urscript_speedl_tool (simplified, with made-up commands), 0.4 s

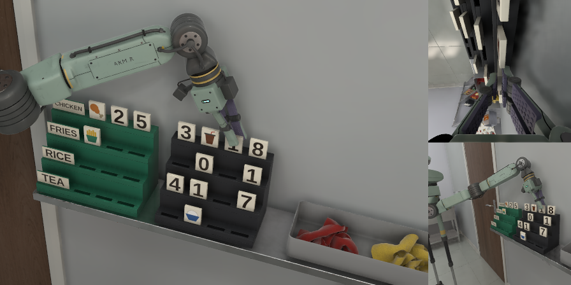R 87 806 1100, 41 91 -5, 30 -8 95, 6. Camera 1782, 3 60 80, 100 -6 0

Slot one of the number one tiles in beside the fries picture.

speedl(in_tool([-0.037, -0.010, -0.083, 0.00, 0.00, 0.00]), a=5)
rq_move(255)
